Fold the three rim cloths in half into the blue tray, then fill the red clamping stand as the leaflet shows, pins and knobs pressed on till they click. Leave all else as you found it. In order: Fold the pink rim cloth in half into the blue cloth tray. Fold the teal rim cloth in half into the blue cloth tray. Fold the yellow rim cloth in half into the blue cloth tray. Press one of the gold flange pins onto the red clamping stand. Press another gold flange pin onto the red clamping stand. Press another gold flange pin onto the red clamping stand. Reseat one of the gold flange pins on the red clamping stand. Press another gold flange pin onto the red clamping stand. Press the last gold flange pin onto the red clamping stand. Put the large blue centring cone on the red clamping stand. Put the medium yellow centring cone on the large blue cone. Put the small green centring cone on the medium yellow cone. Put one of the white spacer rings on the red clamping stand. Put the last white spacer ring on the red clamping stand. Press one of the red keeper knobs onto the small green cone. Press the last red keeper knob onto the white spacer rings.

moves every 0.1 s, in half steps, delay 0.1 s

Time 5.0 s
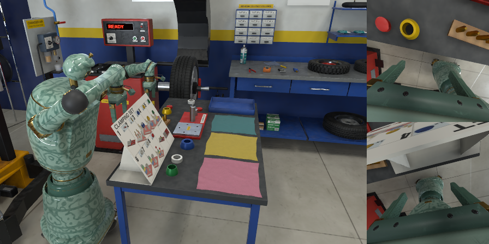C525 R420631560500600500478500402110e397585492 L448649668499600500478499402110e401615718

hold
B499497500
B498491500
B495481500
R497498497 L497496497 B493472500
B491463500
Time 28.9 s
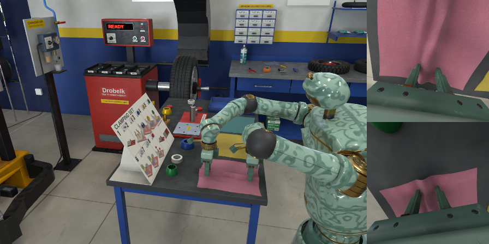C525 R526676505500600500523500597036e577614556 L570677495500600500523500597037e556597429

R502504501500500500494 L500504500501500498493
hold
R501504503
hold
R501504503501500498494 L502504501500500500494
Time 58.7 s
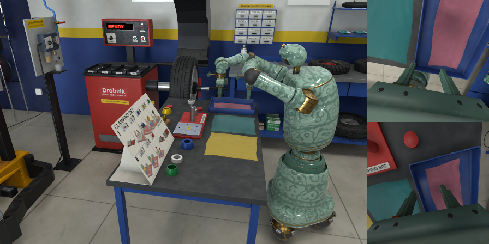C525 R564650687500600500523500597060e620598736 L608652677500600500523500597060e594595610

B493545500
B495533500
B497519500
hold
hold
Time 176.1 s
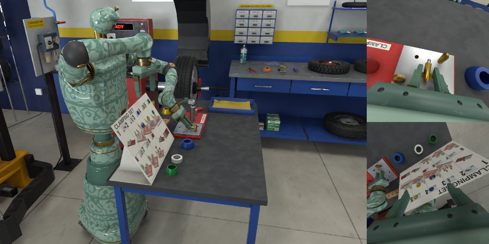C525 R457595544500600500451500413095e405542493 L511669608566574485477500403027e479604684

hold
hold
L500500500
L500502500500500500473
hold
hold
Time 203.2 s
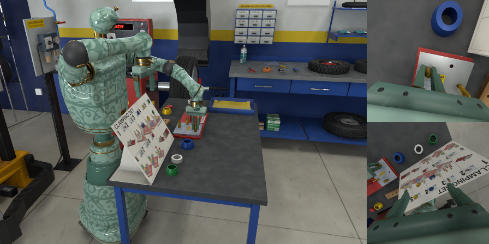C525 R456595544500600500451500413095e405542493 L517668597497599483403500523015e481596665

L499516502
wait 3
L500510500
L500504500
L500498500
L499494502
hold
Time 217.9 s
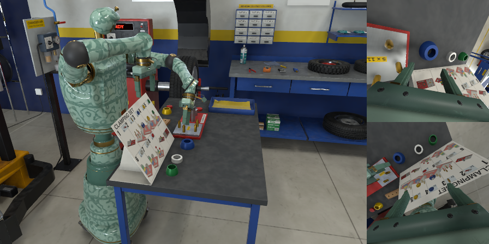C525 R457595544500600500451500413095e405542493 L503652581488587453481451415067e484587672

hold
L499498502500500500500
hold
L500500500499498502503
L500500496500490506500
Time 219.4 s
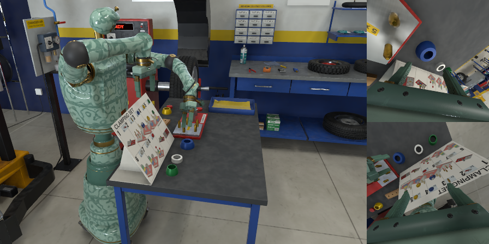C525 R457595544500600500451500413095e405542493 L504654576488585449538456418084e484587668

L498506490501474518503e499494491
L499504491502474516500
L497504492504474517500
L499502493503474519500
L499502491501472518504
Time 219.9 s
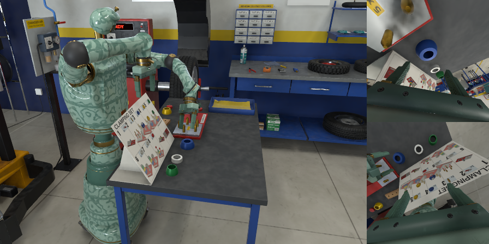C525 R456595544500600500451500413095e405542493 L503655573487584447562466430087e483586665

L499504491502472516500
L498504490504474517500
L499504491504474517500
L499504491501474518505
L499504491501474518500
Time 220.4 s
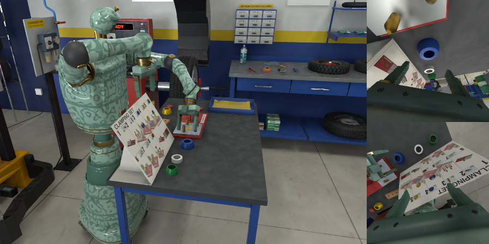C525 R456595544500600500451500413095e405542493 L504656571487583446582479447096e483586662

L499504491503474519500
L499504491504474517500
L499504491502474516504
L499504493502474516500
L499508493502474516500
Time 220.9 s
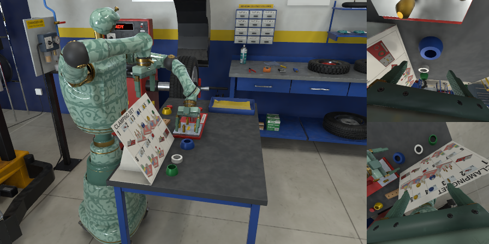C525 R456595544500600500451500413095e405542493 L504657568486582445595494468100e483586660

L498530490502484510500
L498552490500494504500
L496542494
hold
hold
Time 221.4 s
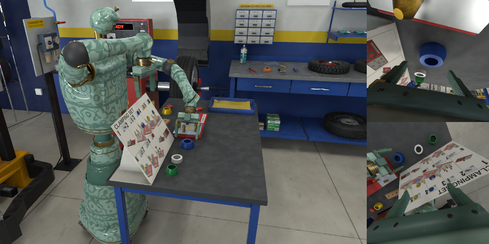C525 R457595544500600500451500413095e405542493 L503666566486582444597501477100e481592656

hold
hold
hold
L504524500
L508544497
L503546497
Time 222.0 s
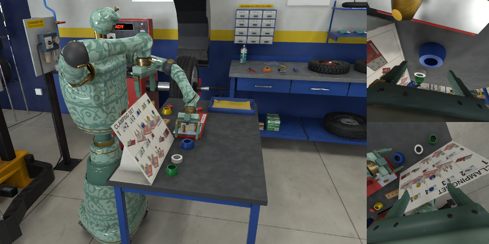C525 R456595544500600500451500413095e405542493 L504667566487582444597500477100e480593656

L501530498
L499524502
L500522500
L498514499
L500504500
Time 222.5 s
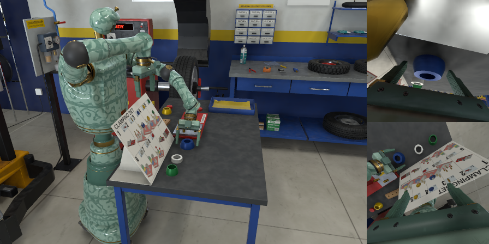C525 R456595544500600500451500413095e405542493 L504676566486582444597500477100e477600652

hold
hold
L500500500500500500460
L500500500500500500460
L497500501500500500460
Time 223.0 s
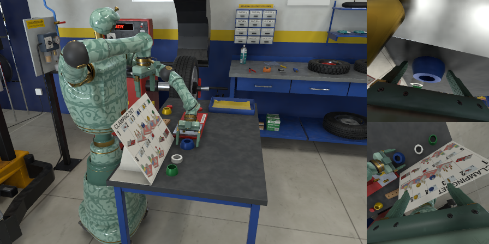C525 R456595544500600500451500413095e405542493 L504677566487582444597500477084e477601652

L497500501500500500490
L498500499500500500490
L498500499500500500490
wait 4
L498484499e506482500
L498468499
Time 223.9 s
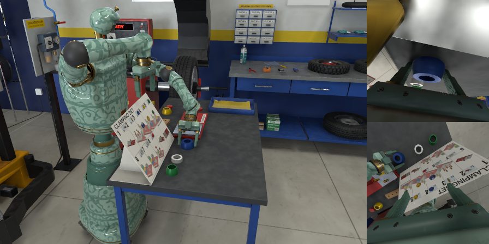C525 R457595544500600500451500413095e405542493 L504677566487582444597500477077e477601652

L502450501
L500440504
L500434504
L500440504
L501460503
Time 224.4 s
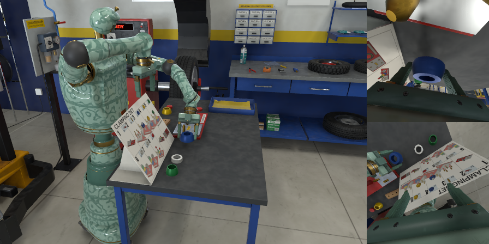C525 R457595544500600500451500413095e405542493 L504665566487582444597500477077e480592656

hold
hold
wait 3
L497494501
hold
hold
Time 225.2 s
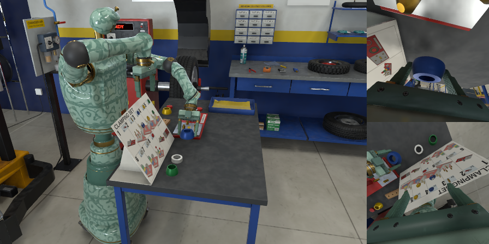C525 R457595544500600500451500413095e405542493 L504662566487582444597500477077e481589657

hold
L501472529
L503452555
L507438570
L505442571
L507454577e507458572
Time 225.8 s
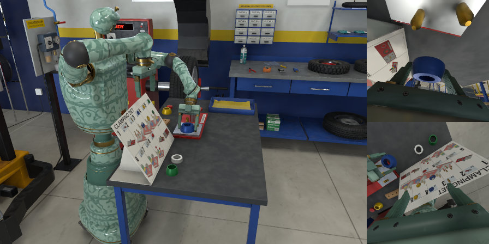C525 R457595544500600500451500413095e405542493 L505655575487582444597500477077e484583667

L507468586e502472579
L509474593e496478583
L511474593
L511474593
L511476593
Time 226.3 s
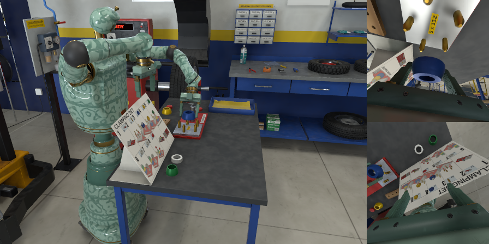C525 R457595544500600500451500413095e405542493 L507647597487582444597500477077e484575687

L511476592
L511476592
L512484596
L515492599
L515498599500500500500
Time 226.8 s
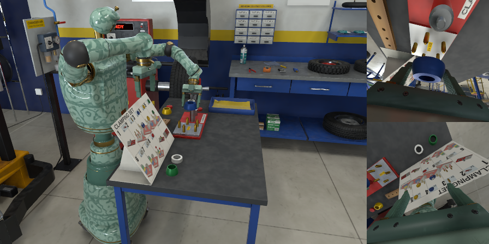C525 R457595544500600500451500413095e405542493 L511642620487582444597500477077e478574707

L517498594
L511498567
L506500537
L501498513
L500496504
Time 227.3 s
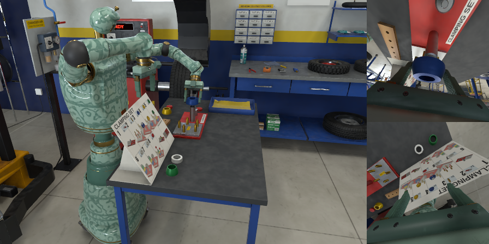C525 R457595544500600500451500413095e405542493 L514643640487582444597500477077e472576718

hold
hold
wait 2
L499506502
L500516504
L500520504e504506495
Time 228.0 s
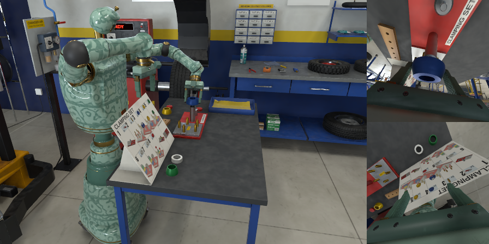C525 R457595544500600500451500413095e405542493 L514644640487582444597500477077e472576718

L499518502e504504495
L500516500
L500516500
L499524502
L497534501
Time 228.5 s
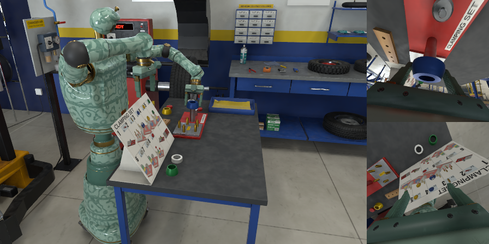C525 R457595544500600500451500413095e405542493 L514650640487582444597500477077e473578717

L497542501
L500542500
L497540501
L497540501
L497540501
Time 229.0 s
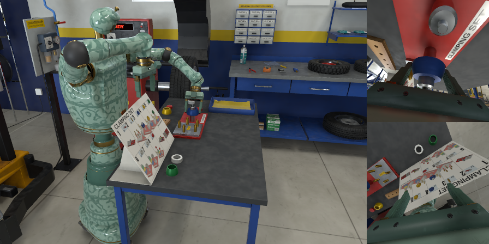C525 R457595544500600500451500413095e405542493 L514662640487582444597500477077e474585715

L499538502
L499522502
hold
hold
hold
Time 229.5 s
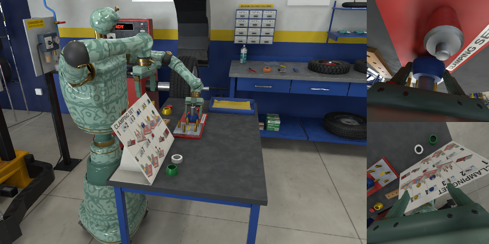C525 R457595544500600500451500413095e405542493 L514670641487582444597500477077e474590713

hold
L500502500
L500508500
L498512499
L497510501
L499504502
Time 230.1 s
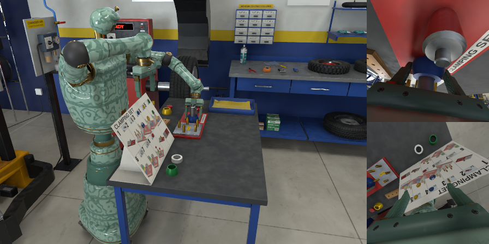C525 R457595544500600500451500413095e405542493 L514672640487582444597500477077e474591712

hold
hold
hold
L499498502
L500500500500500500515
hold
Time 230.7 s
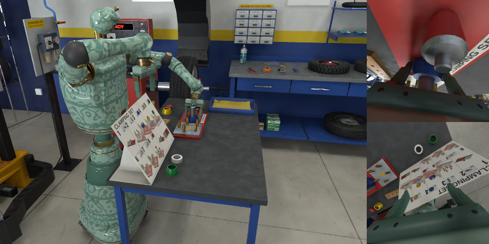C525 R457595544500600500451500413095e405542493 L514673640487582444597500477077e474592712

hold
L497498501
hold
hold
hold
hold
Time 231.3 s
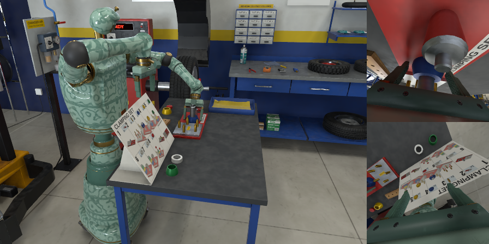C525 R456595544500600500451500413095e405542493 L514673641487582444597500477092e474591712

L500464504
L501430509e494454524
L501424522e489450530
L501444535
L501456544
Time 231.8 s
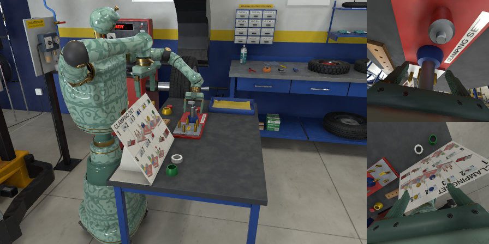C525 R456595544500600500451500413095e405542493 L515661644487582444597500477092e473585716

L498460545
L481468551
L460480555
L449488559500500500500
L445492559
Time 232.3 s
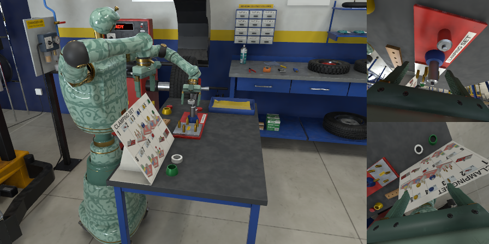C525 R456595544500600500451500413095e405542493 L510653657487582444597500477092e466580726

L435502557
L423512554
L414520555
L411520556
L412520554
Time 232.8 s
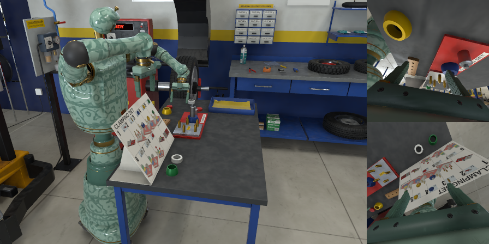C525 R456595544500600500451500413095e405542493 L491655671487582444597500478092e449579741

L413522552
L421534543
L434542529
L460530513
L485512505
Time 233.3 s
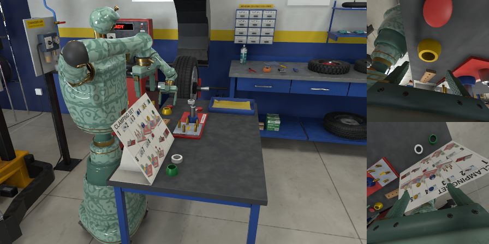C525 R456595544500600500451500413095e405542493 L471663682487582444597500478092e431579749

hold
L500500500
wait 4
L500500500
hold
L500500500
hold
hold
L502528501500500500494
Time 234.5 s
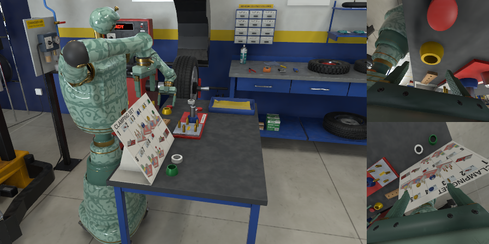C525 R456595544500600500451500413095e405542493 L471664682487582444597500477092e431579750

L506554502
L503554503
L501534503
L500524500
L498520499
